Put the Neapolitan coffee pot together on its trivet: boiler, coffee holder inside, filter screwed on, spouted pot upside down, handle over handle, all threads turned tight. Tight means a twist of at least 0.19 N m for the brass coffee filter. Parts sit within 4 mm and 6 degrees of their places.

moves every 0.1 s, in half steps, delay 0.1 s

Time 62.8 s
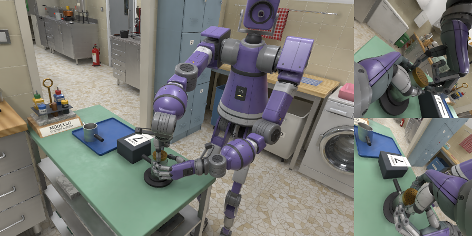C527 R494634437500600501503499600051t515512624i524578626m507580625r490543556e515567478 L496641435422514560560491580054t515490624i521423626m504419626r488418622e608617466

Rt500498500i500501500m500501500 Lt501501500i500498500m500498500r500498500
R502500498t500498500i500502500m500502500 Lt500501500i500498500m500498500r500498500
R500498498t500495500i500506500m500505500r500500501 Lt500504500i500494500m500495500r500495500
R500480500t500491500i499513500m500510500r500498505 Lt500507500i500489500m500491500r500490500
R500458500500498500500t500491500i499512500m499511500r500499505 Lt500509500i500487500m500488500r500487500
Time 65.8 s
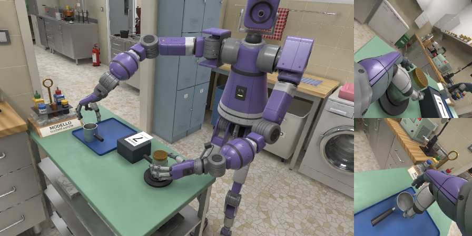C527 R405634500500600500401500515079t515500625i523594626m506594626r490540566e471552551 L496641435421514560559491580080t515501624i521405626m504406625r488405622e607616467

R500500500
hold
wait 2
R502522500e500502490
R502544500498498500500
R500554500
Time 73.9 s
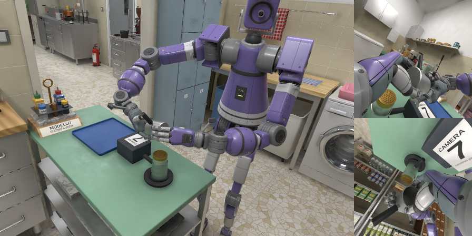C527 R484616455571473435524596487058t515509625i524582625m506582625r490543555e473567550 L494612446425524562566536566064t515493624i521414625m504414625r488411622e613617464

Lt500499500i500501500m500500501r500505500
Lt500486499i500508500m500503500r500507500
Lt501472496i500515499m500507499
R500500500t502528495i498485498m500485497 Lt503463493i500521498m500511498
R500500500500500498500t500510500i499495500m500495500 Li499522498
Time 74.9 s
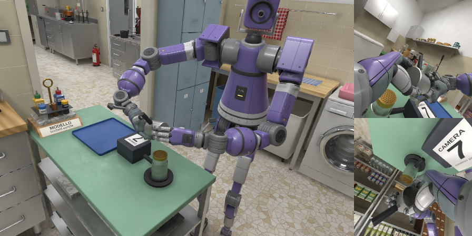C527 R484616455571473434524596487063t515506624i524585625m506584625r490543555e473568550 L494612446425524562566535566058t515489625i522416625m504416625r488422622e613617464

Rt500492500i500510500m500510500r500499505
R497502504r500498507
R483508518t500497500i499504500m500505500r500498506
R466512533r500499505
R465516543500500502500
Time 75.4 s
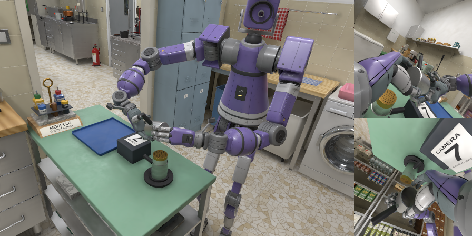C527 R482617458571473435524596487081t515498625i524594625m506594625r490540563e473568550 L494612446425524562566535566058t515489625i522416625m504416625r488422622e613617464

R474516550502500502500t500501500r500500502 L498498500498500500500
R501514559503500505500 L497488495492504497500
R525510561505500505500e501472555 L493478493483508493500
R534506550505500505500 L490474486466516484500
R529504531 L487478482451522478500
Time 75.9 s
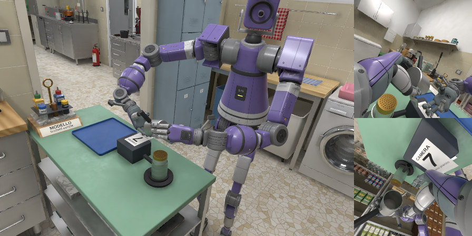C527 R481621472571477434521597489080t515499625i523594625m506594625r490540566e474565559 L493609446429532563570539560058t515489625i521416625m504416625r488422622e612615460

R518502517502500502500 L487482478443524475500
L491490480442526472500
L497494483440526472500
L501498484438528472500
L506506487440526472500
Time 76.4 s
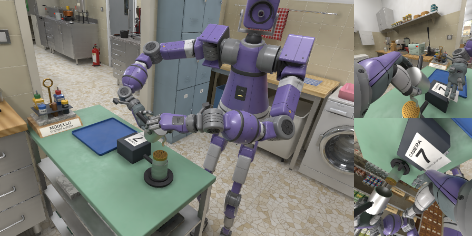C527 R484621475571479433520598490080t515499625i523594625m506594625r490540566e474563564 L492608440457577546590540518058t515489625i522416625m504416625r488422622e605598441

L510506489440526472500
R500500500 L513514494445524475500
L513518496453522478500
L511522498468516485500
L508522499481510493500
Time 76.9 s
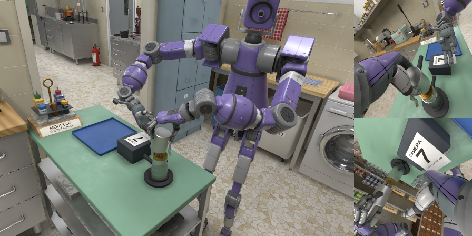C527 R484621475571479433520598490080t515499625i523594625m506594625r490540566e474563564 L496613436484598509597518483058t515489625i522416625m504416625r488422622e599585434

L504516501490504496500
hold
R500500500
hold
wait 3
L506506501502502498500
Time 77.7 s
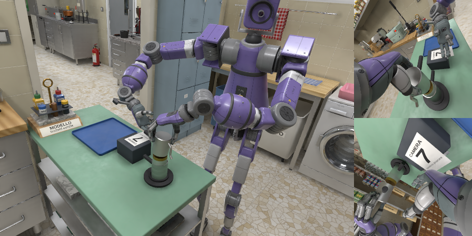C527 R484621475571479433520598490080t515499625i523594625m506594625r490540566e474563564 L497615436486599503597514479058t515489625i522416625m504416625r488422622e598585434

L510512504504502499500
L506516501504502499500
L500516500
L493512503
L489508504
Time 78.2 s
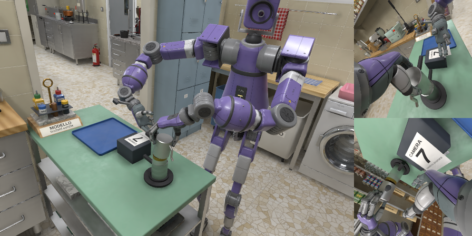C527 R484621475571479433520598490080t515499625i523594625m506594625r490540566e474563564 L498618436487599506597514478058t515489625i522416625m504416625r488422622e599586434

L487504504499500494500
L489506502496500489500
L491508503496500487500
L494512501496500487500
L496512501498500488500
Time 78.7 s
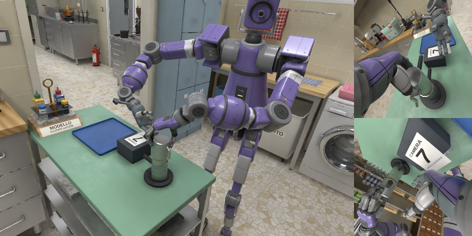C527 R484621475571479433520598490080t515499625i523594625m506594625r490540566e474563564 L496621437494600504597507477058t515489625i522416625m504416625r488422622e594584436

L496514499498500489500
L498516500
L500522500
L500520502
L500514500
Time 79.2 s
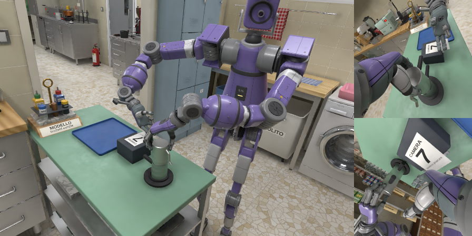C527 R484621475571479433520598490080t515499625i523594625m506594625r490540566e474563564 L495625437501600502597499477058t515489625i522416625m504416625r488422622e590583438

L500506500t503463491i498523496m502512498
hold
hold
Lt501481498i499512499m501507499
Lt500501500i500501500m500501500
Lt500501500i500499500m500499500r500499500
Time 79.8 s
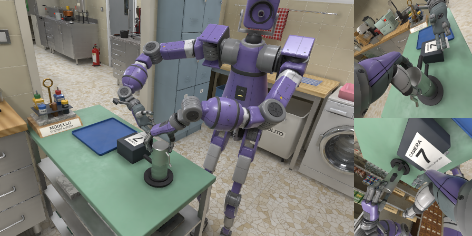C527 R484621475571479433520598490080t515499625i523594625m506594625r490540566e474563564 L495627437501600502597499477059t515489625i521415625m504416625r488422622e590584438

Lt500501500i500498500m500498500r500498500
Lt500501500i500498500m500498500r500497500
Lt500501500i500498500m500497500r500496500
Lt500508499i500493500m500492500r500488500
L500496500t500512499i500488500m500488500r500484500
L500476500t500509500i500492500m500492500
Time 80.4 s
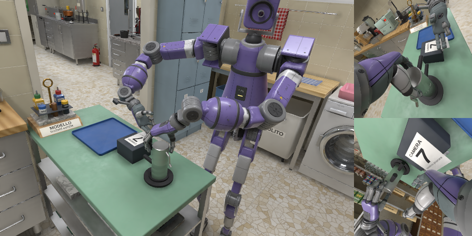C527 R484621475571479433520598490080t515499625i523594625m506594625r490540566e474563564 L495627437501600502597499477073t515497624i521409625m504408626r488412622e590584438

L502454500i500498500m500498500e502476486
L510440504e507474479
L523438510t500499500e518480477
L547442520
L570444530
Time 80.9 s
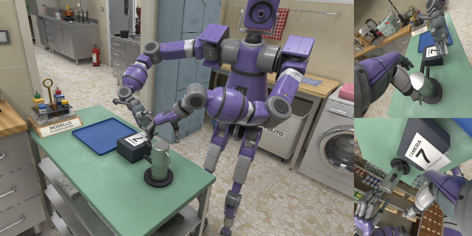C527 R484621475571479433520598490080t515499625i523594625m506594625r490540566e474563564 L499614439501600502597500477084t515503624i521404625m504404626r488403622e593579434

L580460533
L572472532
L555482525
L538490516
L519496507
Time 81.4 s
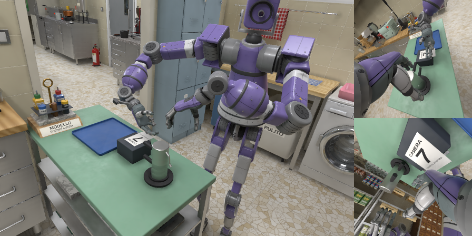C527 R484621475571479433520598490080t515499625i523594625m506594625r490540566e474563564 L516605446501600502597500477084t515503624i521404625m504404626r488403622e607581428

hold
hold
hold
hold
hold
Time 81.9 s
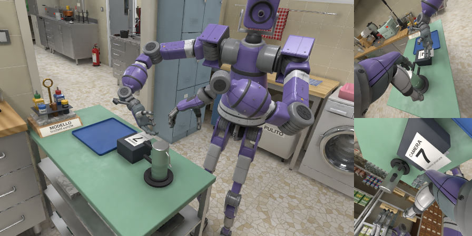C527 R484621475571479433520598490080t515499625i523594625m506594625r490540566e474563564 L518605447501600502597499477084t515503624i521404625m504404626r488403622e609581428

hold
hold
hold
hold
hold
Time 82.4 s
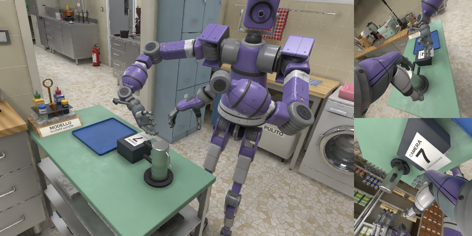C527 R484621475571479433520598490080t515499625i523594625m506594625r490540566e474563564 L518605447501600502597499477084t515503624i521404625m504404626r488403622e609581428

done
